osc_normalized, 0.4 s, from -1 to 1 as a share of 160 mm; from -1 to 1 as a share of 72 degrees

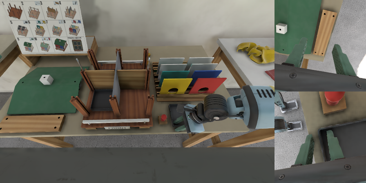R 357 -194 763, -1 36 -93, 100 2 0, 26. L 424 410 1103, -1 1 -100, -100 -2 1, 50. Base. Head 0 56. Camera 178 0 1317, 57 0 -82, 0 -100 0

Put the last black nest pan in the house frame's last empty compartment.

[0.000, -0.001, -0.003, 0.000, 0.000, 0.000, 1.00, 0.000, 0.000, 0.000, 0.000, 0.000, 0.000, 0.09, 0.000, 0.000, 0.000, 0.000, 0.000]
